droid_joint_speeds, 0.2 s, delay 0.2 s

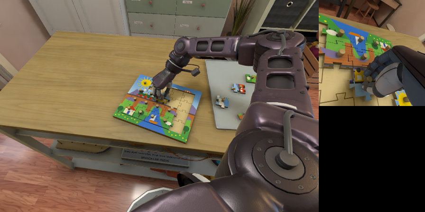R joints 82 68 -104 88 130 -61 -85, 431 -279 33, -4 3 -100, 5 100 3, 10, tips 12 26 104, 20 48 105, 5 51 105, -8 35 52, -18 33 48. Torso joints 620. Base. Head -34 55. Camera 110 -44 531, 47 -32 -82, -57 -82 0

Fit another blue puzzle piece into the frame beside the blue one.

[0.12, 0.18, 0.04, 0.23, -0.09, 0.10, 0.39, 0.62, 0.000, 0.000, 0.000, 0.000, 0.000, 0.000, 0.000, 0.000, 0.000, 0.000, 0.000, 0.000, 0.000, 0.000, 0.000, 0.000, 0.000, 0.000, 0.00, 0.00, 0.00]
